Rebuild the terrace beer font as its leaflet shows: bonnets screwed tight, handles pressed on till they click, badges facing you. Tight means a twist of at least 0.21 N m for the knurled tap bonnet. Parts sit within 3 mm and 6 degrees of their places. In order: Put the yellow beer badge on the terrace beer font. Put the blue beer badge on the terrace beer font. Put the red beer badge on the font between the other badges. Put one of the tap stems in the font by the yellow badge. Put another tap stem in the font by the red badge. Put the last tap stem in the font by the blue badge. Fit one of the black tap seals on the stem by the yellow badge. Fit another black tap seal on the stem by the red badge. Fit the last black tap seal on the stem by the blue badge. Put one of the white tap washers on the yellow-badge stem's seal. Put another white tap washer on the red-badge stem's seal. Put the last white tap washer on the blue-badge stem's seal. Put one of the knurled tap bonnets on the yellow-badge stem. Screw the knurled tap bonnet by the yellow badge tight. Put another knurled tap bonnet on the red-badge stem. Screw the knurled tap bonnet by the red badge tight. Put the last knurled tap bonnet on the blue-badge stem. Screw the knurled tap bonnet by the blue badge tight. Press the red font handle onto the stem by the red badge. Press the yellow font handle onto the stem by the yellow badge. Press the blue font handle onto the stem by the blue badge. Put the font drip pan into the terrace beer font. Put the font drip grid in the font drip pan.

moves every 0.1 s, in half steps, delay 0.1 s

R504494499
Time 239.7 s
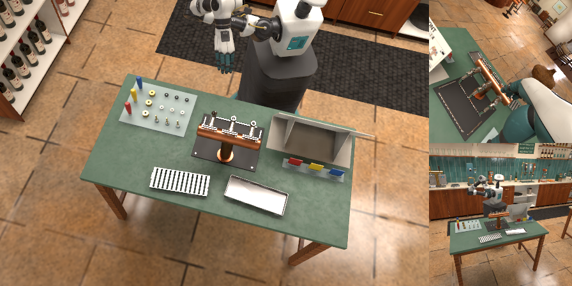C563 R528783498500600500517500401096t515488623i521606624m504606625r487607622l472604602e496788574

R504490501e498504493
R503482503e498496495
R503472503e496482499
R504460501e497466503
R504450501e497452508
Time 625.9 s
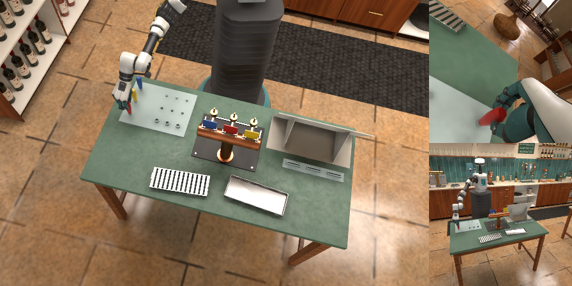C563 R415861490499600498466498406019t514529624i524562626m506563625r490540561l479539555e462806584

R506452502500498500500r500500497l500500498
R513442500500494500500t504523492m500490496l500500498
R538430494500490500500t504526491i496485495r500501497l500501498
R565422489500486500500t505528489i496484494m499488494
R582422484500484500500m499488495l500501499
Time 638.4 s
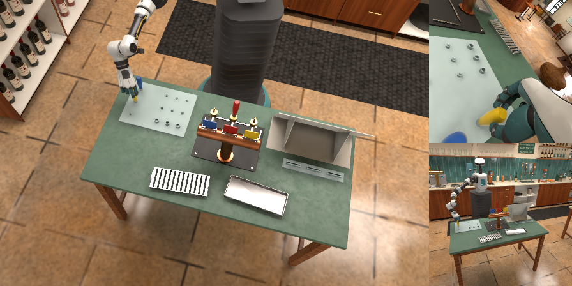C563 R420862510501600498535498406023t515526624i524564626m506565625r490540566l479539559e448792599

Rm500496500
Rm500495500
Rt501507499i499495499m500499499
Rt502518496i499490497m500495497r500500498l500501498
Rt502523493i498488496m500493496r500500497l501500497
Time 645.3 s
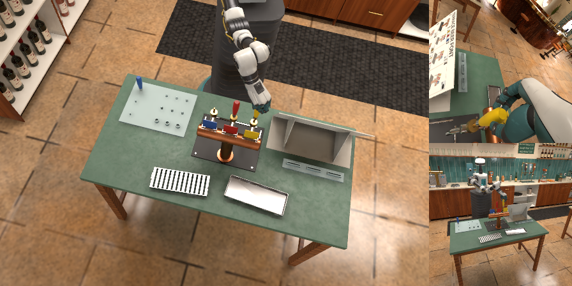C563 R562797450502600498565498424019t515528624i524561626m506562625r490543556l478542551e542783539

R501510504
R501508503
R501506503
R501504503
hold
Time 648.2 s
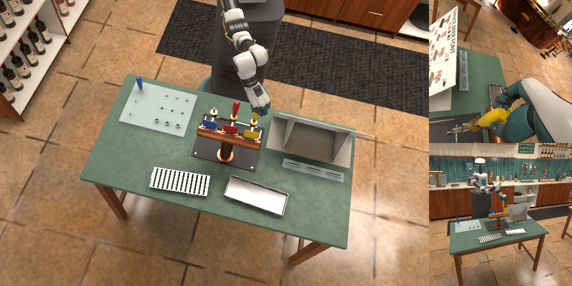C563 R562801450502600499565498424020t514527624i525561626m506562625r490543556l478542551e542785540

Rt500495500i500505500m500505500
Rt501491499i500513499m500511499r500500503l500498504
Rt501495500i500510500m500508500r500499504l500499503
Rt501498500i500506500r500498507l501498506
R501496503t500502500r500499504l501499503
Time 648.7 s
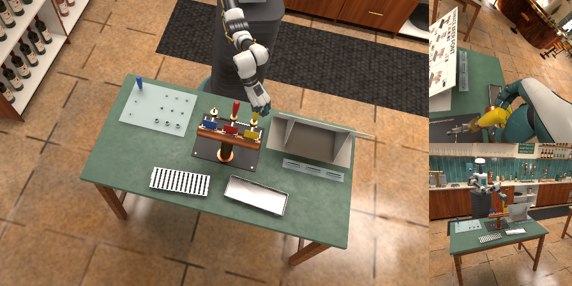C563 R562801451502600498565498424039t515519624i524574626m506573625r490542559l478540554e542785540

R503480503r500501504l500500502
R501462504t500501500r500500502l500500502
R495448507499498502500r500500502
R483444513499496502500
R453454526500494500500r500499501l500500502
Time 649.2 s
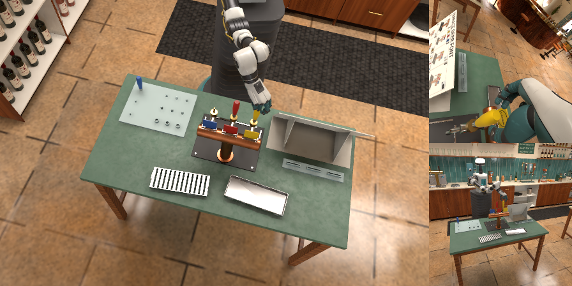C563 R561793451501600498566498425038t515521624i524573626m506573625r490541564l478539558e541781538

R422468541500494500500r500499501
R405488548500492500500l501500501
R398500550500490500500r500500501
R401514548501490498500
R403520549501492498500
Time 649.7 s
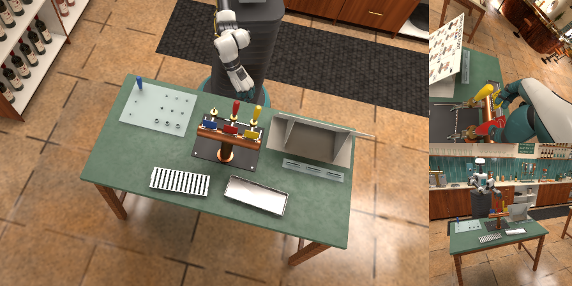C563 R539789461501600497571497429038t515521624i524573626m506573625r490540566l479539559e524791540

R405526550500492500500
R407530548500492500500
R407534548502492501500
R407536548500492500500
R407538548500492500500
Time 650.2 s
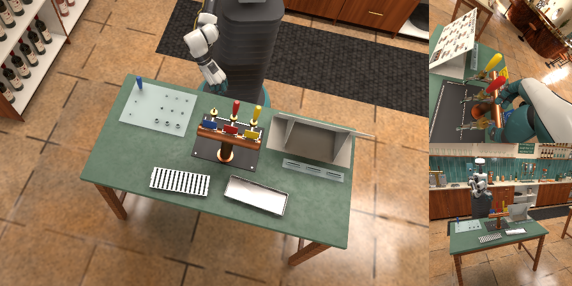C563 R513797473502600497576497435038t515521624i524573626m506573625r490540566l479539559e497801550

R412540548501492498500
R411542550501494498500
R413544550500494500500
R415544551500494500500
R415544551500494500500
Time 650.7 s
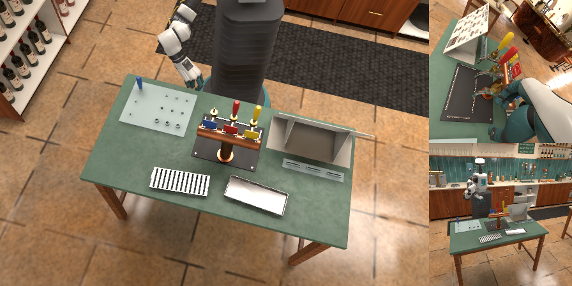C563 R489809485502600497580496440038t515521624i524573626m506573625r490540566l479539559e469802570

R416544554500494500500
R416546554502494501500
R418544554502494501500
R418544554500494500500
R417546556500496500500
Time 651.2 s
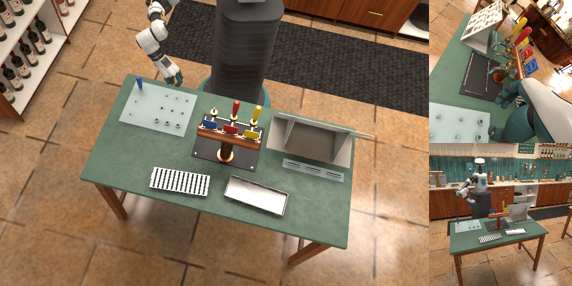C563 R467822499502600498583497444038t515521624i524573626m506573625r490540566l479539559e448788591

R418546559502496501500
R420546559502496501500
R423546558502496501500
R423546558500496500500
R424548561500494500500
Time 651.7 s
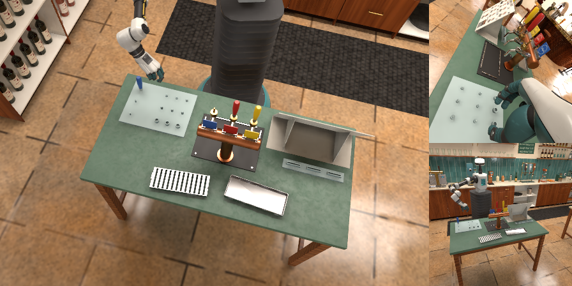C563 R445835514502600498585497447038t515521624i524573626m506573625r490540566l479539559e440770601

R426552561
R434554557502496501500
R447554549501496503500
R464554538
R484546522502498501500
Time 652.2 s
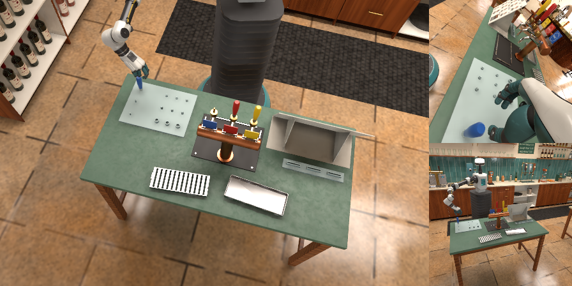C563 R427849527502600498587498450038t515521624i524573626m506573625r490540566l479539559e441776602

R499536508
R504528501
R504528501
R504524501
R504518501
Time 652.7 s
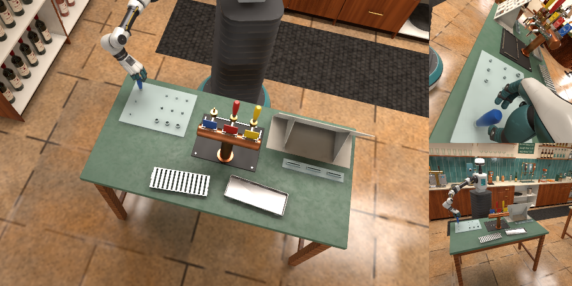C563 R425860529502600499587498451038t515521624i524573626m506573625r490540566l479539559e445786600

R504508501
R502500501
hold
hold
hold
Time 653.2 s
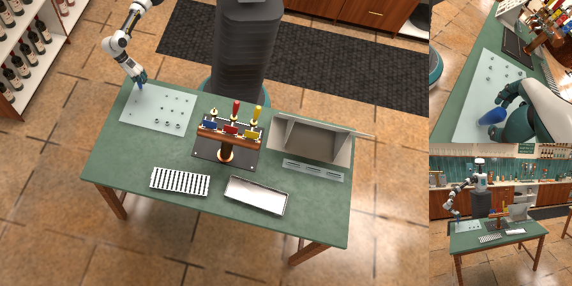C563 R425862529502600499587498451038t515521624i524573626m506573625r490540566l479539559e446788599

hold
R506496502
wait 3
Rt500504500i500493499m500495500
R502494501
Rt500504500i500494500m500495500
Rt500504500i500496500m500495500
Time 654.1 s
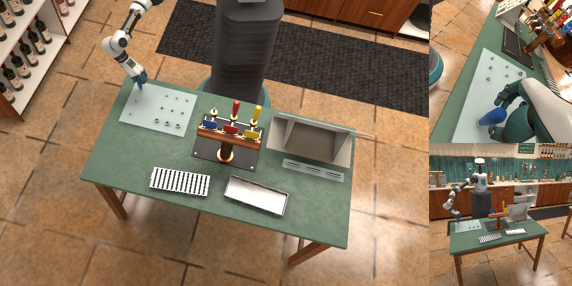C563 R425862529502600499587498451029t515524624i524567625m506569625r490540566l479539559e446788599

Ri500496500m500495500
Rt500504500i500495500m500495500
Rt500504500i500495500m500495500
Rt499500500i499500500m500499500
Rt501510497i499496498m500496498r500500499l500500499
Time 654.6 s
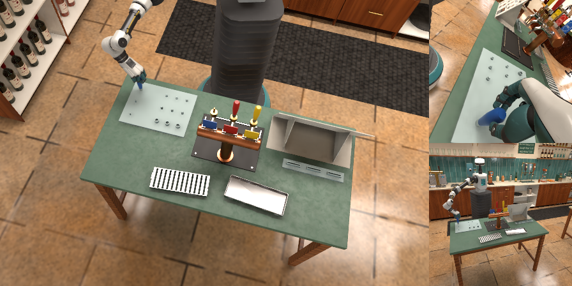C563 R425862529502600499587498451022t515526625i524563626m506563626r490540566l479539559e446788599

Rt502521493i498492497m500491496r500500497l500500497
Rt503529489i498487495m499487494
Rt503527490r500500497
R504492501i498486495m499486494r500500497l501501498
R506480502l501501498
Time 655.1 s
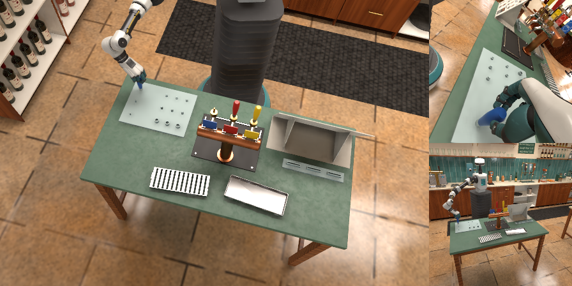C563 R425862529502600499587498451018t515529624i524563625m505563625r490540562l479540556e446788599

R504466501r500500497l501501498
R504452499m500487494r500500497l500500498
R512442496500502500500
R531428477500506500500r500501497l500500498
R550420458500510500500
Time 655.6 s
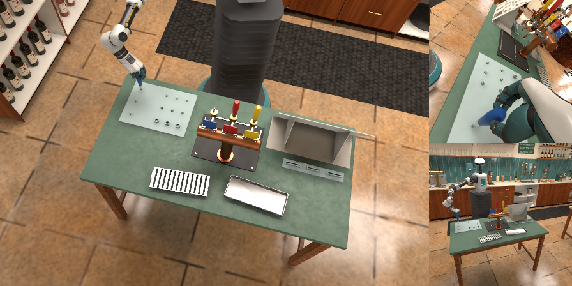C563 R428850526502600499586498449018t515529624i524562625m506563625r490540558l479540553e441776602

R565420446500512500500
R571424442500514500500t502526491r500501499l500501499
R572428438501514498500
R571428436501514498500
R570430437501514498500r499501499
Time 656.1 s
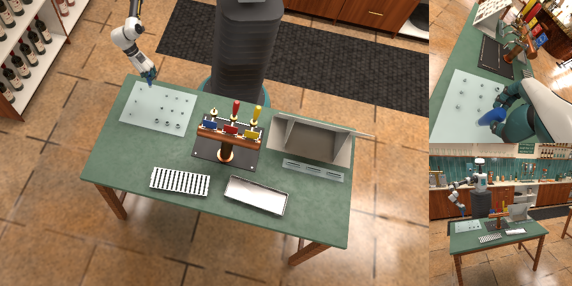C563 R445831511502600500580499439018t515529624i524562625m506563625r490542557l478541552e440771600

R570430437500514500500
R570432437498514499500
R573430436498516499500
R575432437500516500500
R576434439500516500500
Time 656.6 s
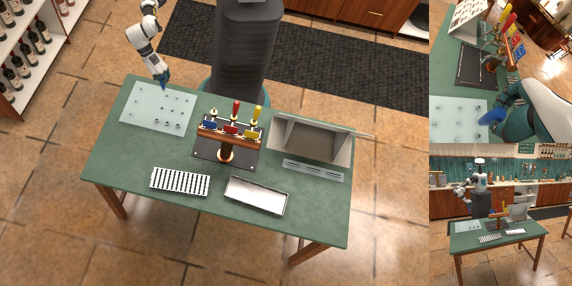C563 R463813494502600500571498429018t515529624i524562625m506563625r490542556l478542551e451789585

R578434440500516500500
R579434443500518500500
R583434444499518502500
R584438446499518502500
R587442450499518502500
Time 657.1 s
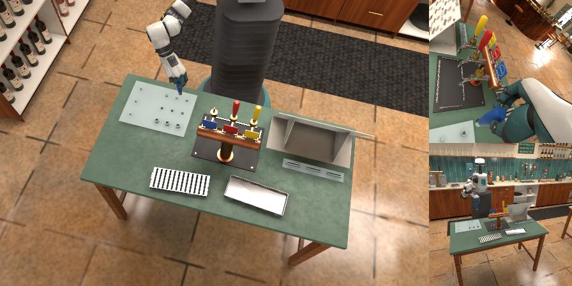C563 R484797478502600499559498419018t515529624i524562625m506563625r490542556l478542551e475797559

R593446452499520502500
R597452453499520504500
R598462455497520501500
R599476458497520501500
R591494462499520502500
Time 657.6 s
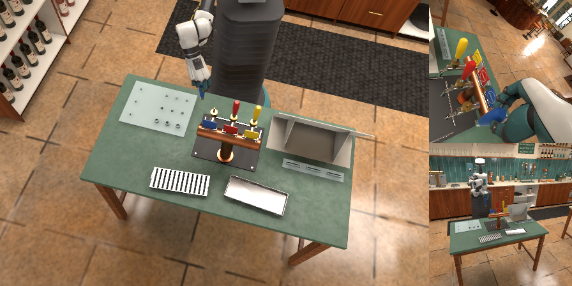C563 R509787466502600499543498410018t515529624i524562625m506563625r490542556l478542551e506794543

R568516475499516502500
R538532488499510502500
R513536498
R504528501
R501514503
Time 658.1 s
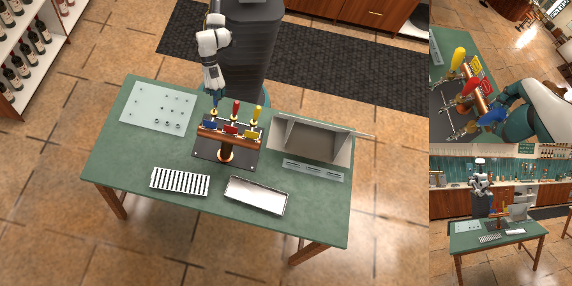C563 R518794462501600499535498406018t515529624i524562625m506563625r490542556l478542551e517797543

hold
hold
hold
hold
R499498502
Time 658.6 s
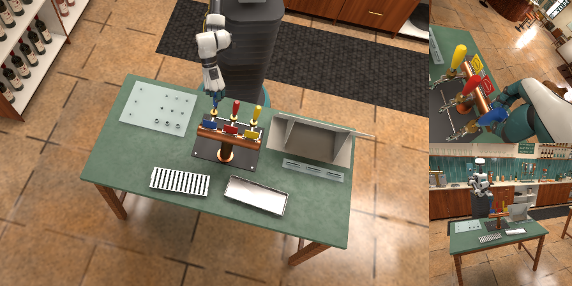C563 R518795462501600498536498407018t515529624i524562625m506563625r490542556l478542551e517798543

R499502504501500503500
R501504504
R503506503
R504508501
R501508503
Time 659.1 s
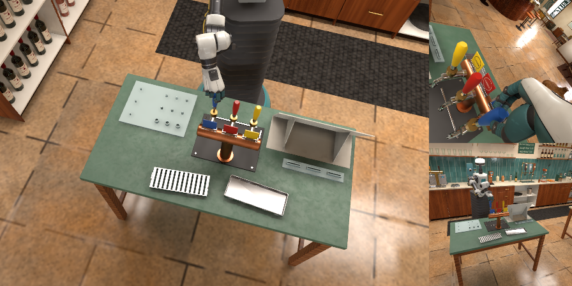C563 R518797462500600499536499407018t515529624i524562625m506563625r490542556l478542551e517799544

R501508503
R501508503
R503508503
R503508503
hold
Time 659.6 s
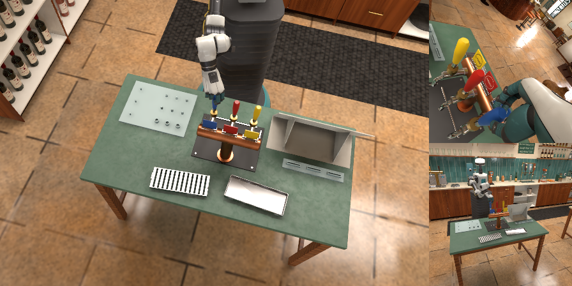C563 R518800462500600499536499407018t515529624i524562625m506563625r490542556l478542551e517801545

hold
hold
R501502503t501526490r500501500l500500499
R501508503
R501512503
R503518503
